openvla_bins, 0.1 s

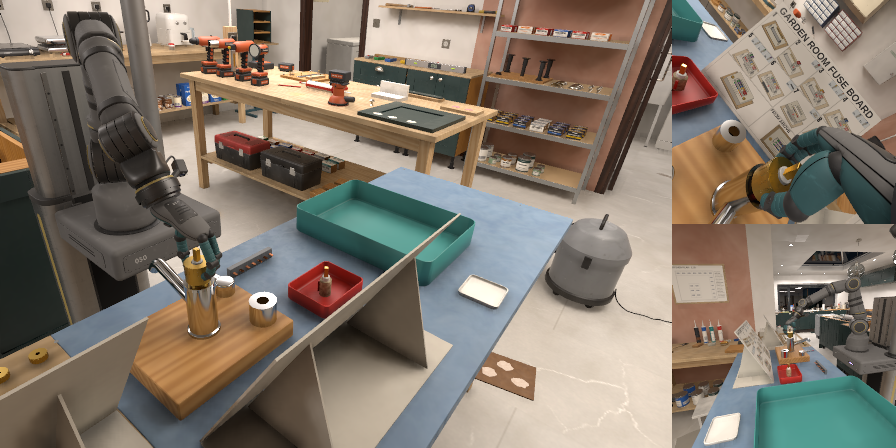R -221 67 673, -7 88 48, 85 30 -43, 33, tips 12 17 104, 21 62 105, 5 63 105. Base. Camera 560, 6 -88 -47

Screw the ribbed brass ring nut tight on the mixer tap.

128 128 128 128 152 141 60 128 128 128 128 128 128 128 128 128 128 128 128
